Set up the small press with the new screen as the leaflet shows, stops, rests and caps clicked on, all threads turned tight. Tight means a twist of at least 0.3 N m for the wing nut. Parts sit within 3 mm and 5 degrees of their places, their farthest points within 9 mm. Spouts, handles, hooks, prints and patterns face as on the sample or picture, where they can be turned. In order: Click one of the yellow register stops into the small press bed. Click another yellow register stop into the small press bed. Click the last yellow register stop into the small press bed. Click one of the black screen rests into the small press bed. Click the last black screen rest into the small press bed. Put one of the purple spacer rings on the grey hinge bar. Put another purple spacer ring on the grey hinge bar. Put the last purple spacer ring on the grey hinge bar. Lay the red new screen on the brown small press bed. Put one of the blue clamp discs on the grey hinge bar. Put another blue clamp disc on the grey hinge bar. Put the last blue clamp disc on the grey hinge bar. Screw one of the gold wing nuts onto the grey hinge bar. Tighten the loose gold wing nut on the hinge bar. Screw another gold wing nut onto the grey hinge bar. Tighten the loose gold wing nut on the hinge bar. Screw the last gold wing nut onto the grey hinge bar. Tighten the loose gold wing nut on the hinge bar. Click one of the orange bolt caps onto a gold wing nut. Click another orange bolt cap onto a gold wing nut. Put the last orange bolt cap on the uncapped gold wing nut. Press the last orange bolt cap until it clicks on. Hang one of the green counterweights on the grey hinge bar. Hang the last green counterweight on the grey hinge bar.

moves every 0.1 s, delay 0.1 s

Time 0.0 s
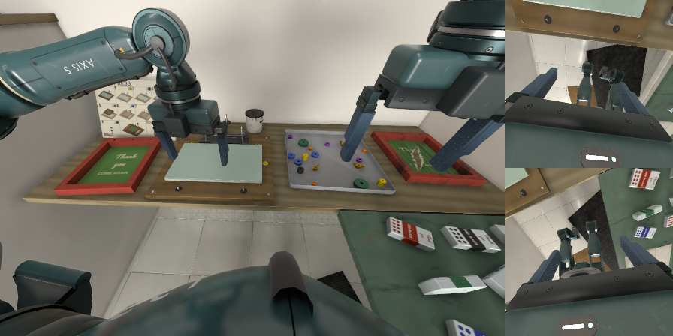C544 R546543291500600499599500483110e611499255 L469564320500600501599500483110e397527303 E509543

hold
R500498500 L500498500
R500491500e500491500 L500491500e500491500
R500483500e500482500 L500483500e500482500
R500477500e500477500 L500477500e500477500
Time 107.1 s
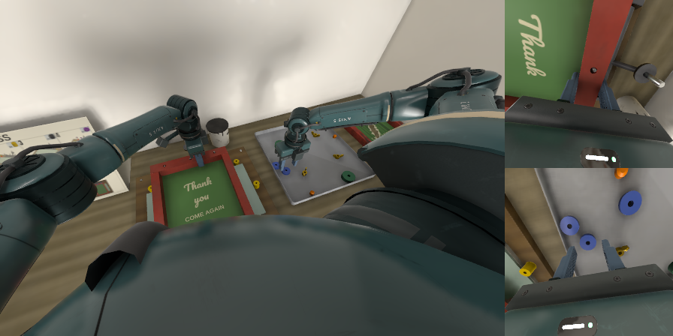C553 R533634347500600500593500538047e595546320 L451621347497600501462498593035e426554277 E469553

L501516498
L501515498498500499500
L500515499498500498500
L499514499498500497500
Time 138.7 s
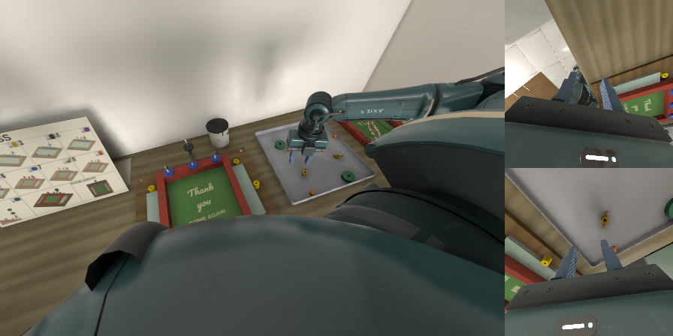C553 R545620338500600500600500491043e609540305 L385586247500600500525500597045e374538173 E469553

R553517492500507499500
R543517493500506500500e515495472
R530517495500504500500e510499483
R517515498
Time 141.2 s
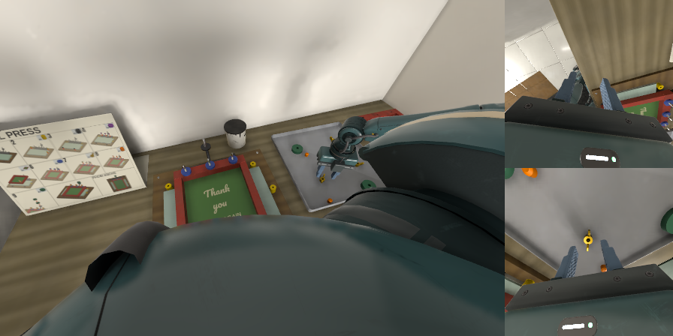C553 R566634334500600500598500482043e615538294 L385586247500600500525500597045e374538173 E469553

hold
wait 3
R499504502500499500491
R499508503
R500511502
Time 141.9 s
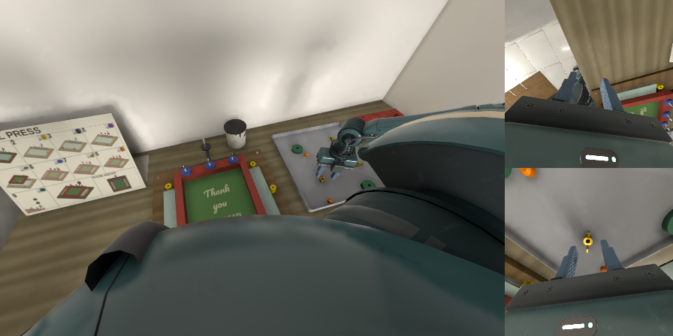C553 R566635335500600500599500483035e614538296 L385586247500600500525500597045e374538173 E469553

R500512500
R500513500
R500511500
R500506500
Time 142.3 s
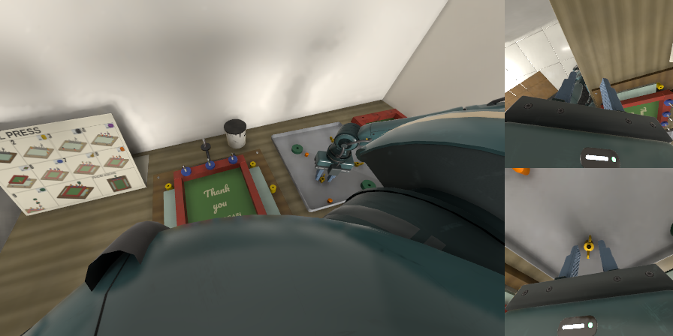C553 R566640335500600500599500483034e613539299 L385586247500600500525500597045e374538173 E469553

R500502500
hold
hold
R500500500500500500466
hold
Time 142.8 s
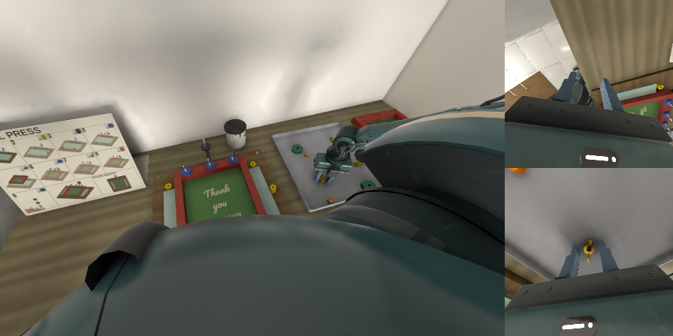C553 R566641335500600500599500483034e612539299 L385586247500600500525500597045e374538173 E469553

hold
hold
hold
hold
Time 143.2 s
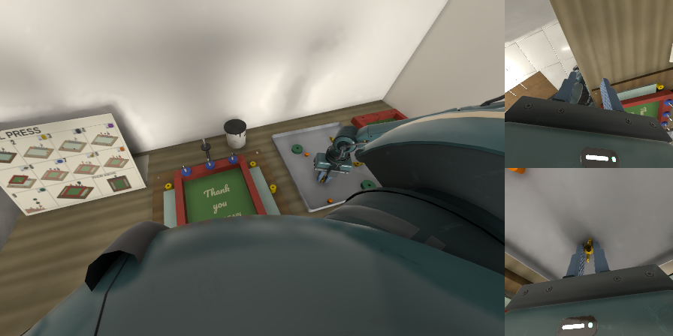C553 R566641335500600500599500483016e612539299 L385586247500600500525500597045e374538173 E469553

R500495500
R500485500
R496472500500498500500
R489459500500494500500
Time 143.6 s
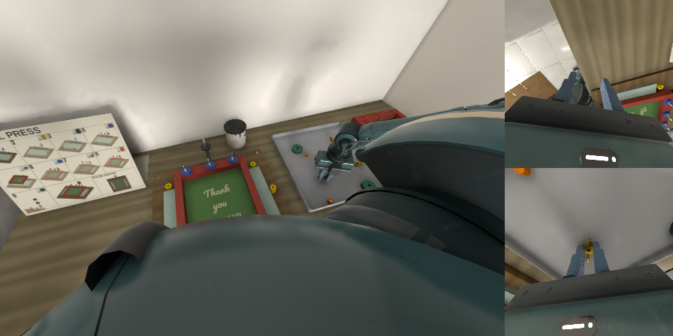C553 R565635335500600500599500484016e614538296 L385586247500600500525500597045e374538173 E469553

R475457500500489500500
R458464500499486500500
R445475500499484500500
R440483500500483500500
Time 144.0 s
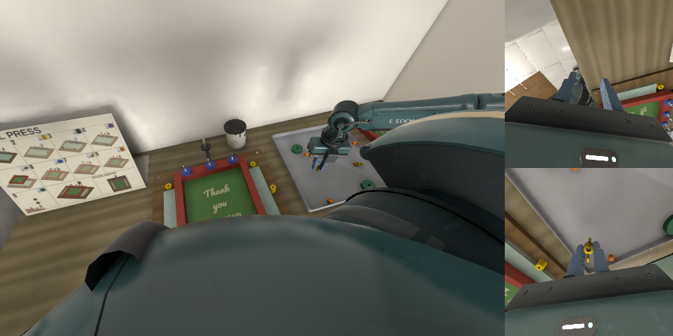C553 R549620335500600500600500503016e611539301 L385586247500600500525500597045e374538173 E469553

R439488500500483500500
R438490500500482500500e460506547
R437490501500481500500e455503545
R438489501500480501500e451501540
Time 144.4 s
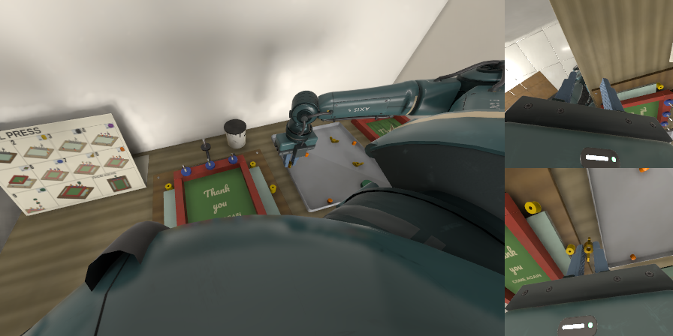C553 R523615336500600500595500530016e594542321 L385586247500600500525500597045e374538173 E469553

R438490499500480501500e448502535
R438490500500480500500e445500531
R438490500500480500500e441499526
R438490500500480500500
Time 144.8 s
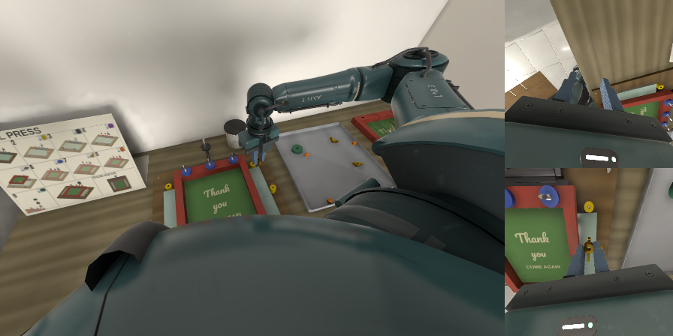C553 R496611336500600500582500557016e570542335 L385586247500600500525500597045e374538173 E469553

R439489499500481501500
R439489499500481501500
R439490500500482500500
R438490500501482500500
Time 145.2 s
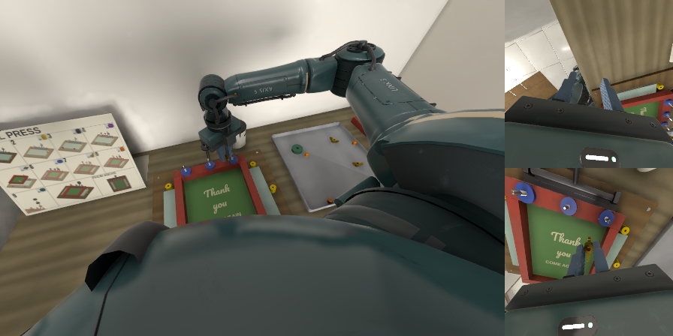C553 R470606336501600499563500578016e544541340 L385586247500600500525500597045e374538173 E469553

R440490499501483501500
R443491500501485501500
R449495500500488501500
R458500500500491500500
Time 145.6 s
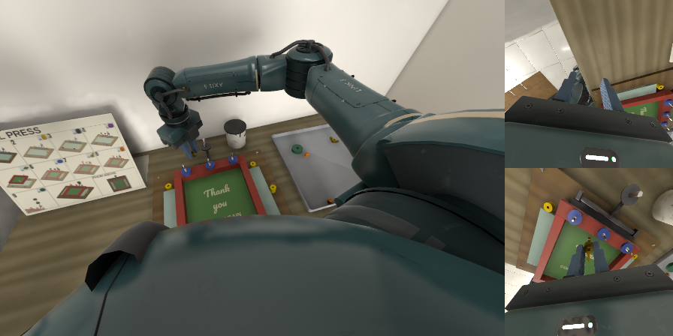C553 R448603336500600500545500589016e526541337 L385586247500600500525500597045e374538173 E469553

R470505501500494500500
R483509501
R493508501
R498504501
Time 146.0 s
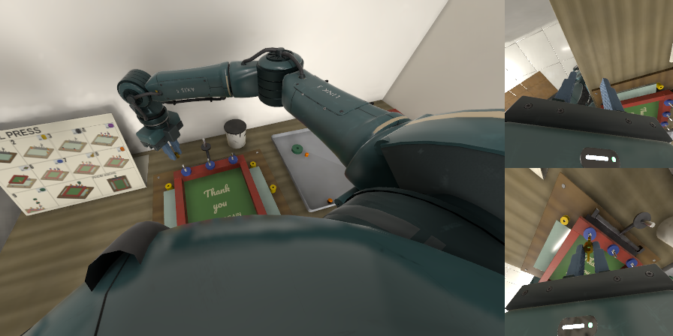C553 R436605336500600500539500592016e511543332 L385586247500600500525500597045e374538173 E469553

hold
hold
hold
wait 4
R504510499
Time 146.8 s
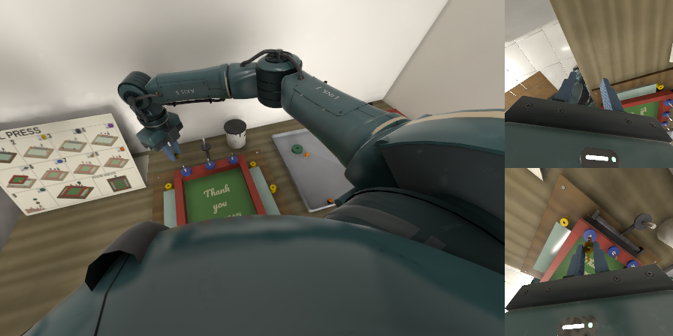C553 R436606336500600500539500592016e511543332 L385586247500600500525500597045e374538173 E469553

R508519498
R507524499
R503523500
R500522500
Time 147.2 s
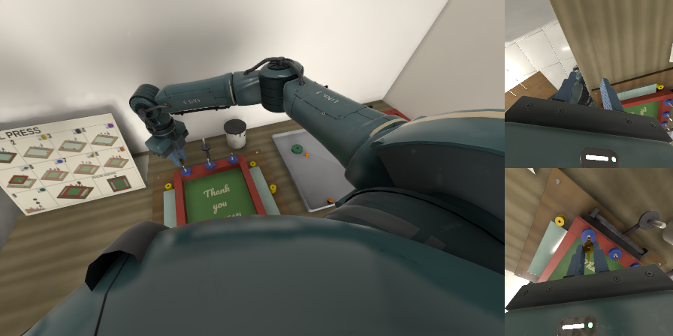C553 R439615335500600499539500592016e513547332 L385586247500600500525500597045e374538173 E469553

R499519500
R500517500
R500515500
R500509500
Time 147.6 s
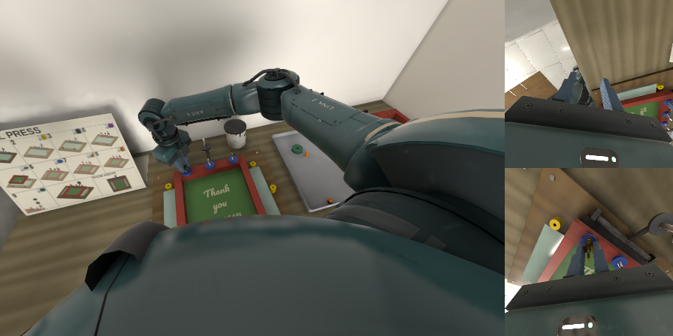C553 R439622335500600500539500592016e512550332 L385586247500600500525500597045e374538173 E469553

hold
hold
R500503500501516500500
R500503500501533500500
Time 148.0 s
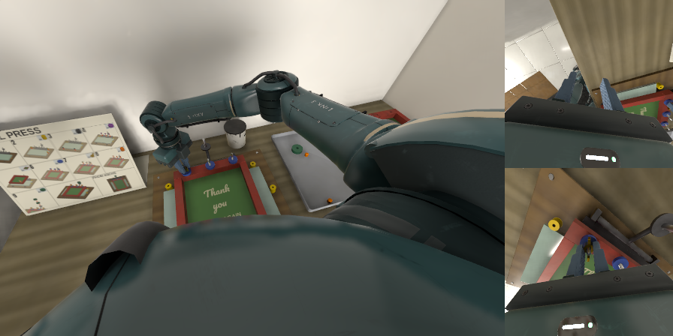C553 R438622335500600500547500589016e512551332 L385586247500600500525500597045e374538173 E469553

R500503500500546501500
R500503500500553501500
R500503500500556500500
R500503500500556500500
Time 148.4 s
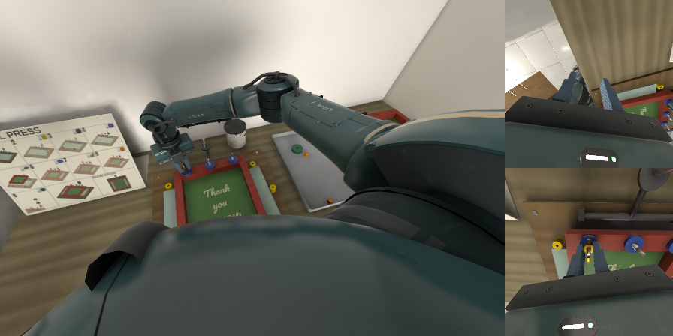C553 R438622335500600500594500535016e512552331 L385586247500600500525500597045e374538173 E469553

R500503500500557501500
R500503500500557501500
R500503500500557501500
R500503500500557501500
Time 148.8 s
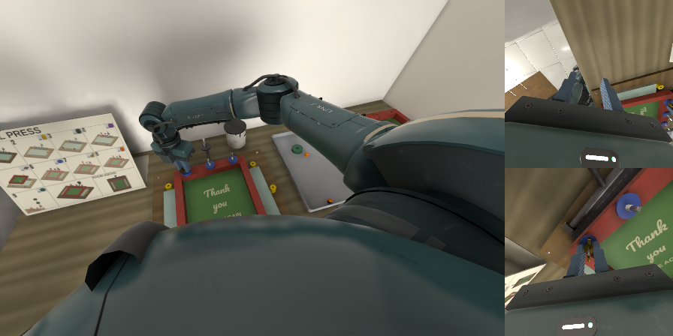C553 R438622335500600500589500454016e512553331 L385586247500600500525500597045e374538173 E469553

R500503500500557501500
R500503500500556501500
R500503500500556501500e500501500
R500503500500557501500
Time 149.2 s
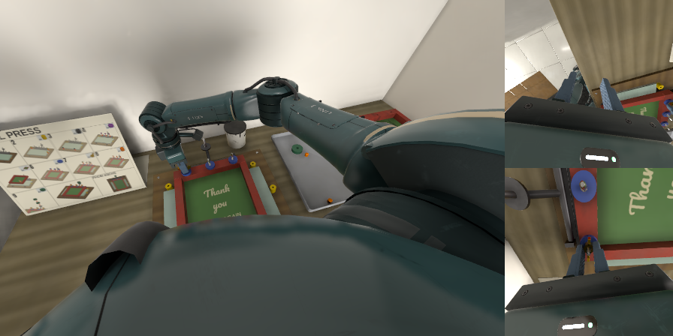C553 R438622335500600500537500407016e512554331 L385586247500600500525500597045e374538173 E469553

R500503500500557500500
R500503500500557500500
R500503500500557501500
R500503500500557501500
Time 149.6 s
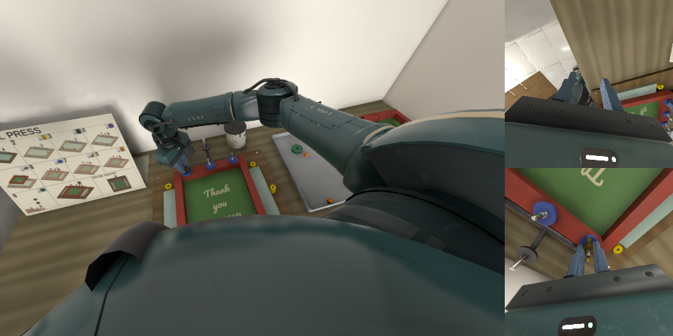C553 R438623335500600500456500410016e512555331 L385586247500600500525500597045e374538173 E469553

R500503500500556500500
R500503500500556500500
R500503500500557501500
R500503500500557501500
